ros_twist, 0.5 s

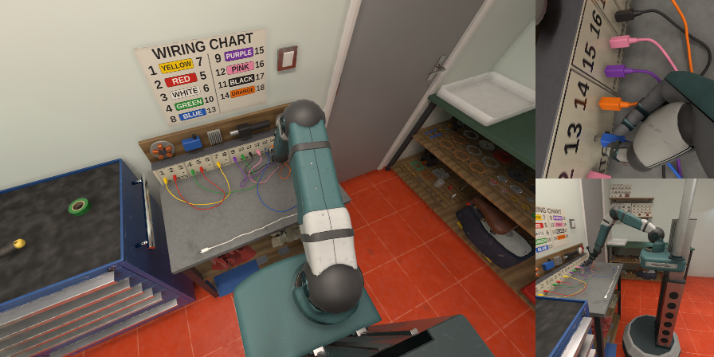R 724 -89 47, 76 44 -47, 6 -77 -63, 1, tips 14 36 124, 16 58 125, 7 45 63. Base. Camera 10 149 828, 57 -19 -80, -32 -95 0

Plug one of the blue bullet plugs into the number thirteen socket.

twist: {linear: {x: 0.002, y: -0.005, z: 0.002}, angular: {x: 0.26, y: -0.31, z: -0.30}}
gripper: {position: 0.000}
thumb: {thumb_x: 0.002, thumb_y: 0.014, thumb_z: -0.006}
index: {index_x: 0.003, index_y: -0.014, index_z: -0.006}
middle: {middle_x: 0.000, middle_y: 0.000, middle_z: 0.000}
cmd_vel: {linear: {x: 0.000, y: 0.000}, angular: {z: 0.000}}
